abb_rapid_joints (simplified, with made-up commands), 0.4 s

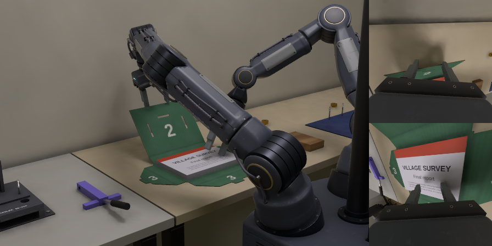R joints -4 39 35 106 -22 36 49, 399 78 46, 0 50 -87, 0 -87 -50, 52. L joints 7 51 43 50 -39 84 14, 635 119 149, 12 -27 -96, -18 -95 24, 60. Torso joints 368. Base. Camera -638 997 551, 76 -59 -29, -62 -79 -2
T_ROB_R: MoveAbsJ [-4.0,39.2,34.6,106.3,-22.1,36.4,48.7], v10, fine, tool0;
T_ROB_R: g_MoveTo 51.9;
T_ROB_L: MoveAbsJ [6.7,51.0,42.5,49.7,-38.7,83.5,14.4], v10, fine, tool0;
T_ROB_L: g_MoveTo 60.3;
Set_torso [367.6];
Set_base [0.0,0.0,0.0];

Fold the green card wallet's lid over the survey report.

T_ROB_R: MoveAbsJ [-3.7,40.0,34.2,106.7,-22.3,35.4,48.5], v20, fine, tool0;
T_ROB_R: g_MoveTo 52.8;
T_ROB_L: MoveAbsJ [10.7,37.4,44.4,68.1,-34.2,80.8,20.3], v300, fine, tool0;
Set_base [0.1,0.0,0.0];
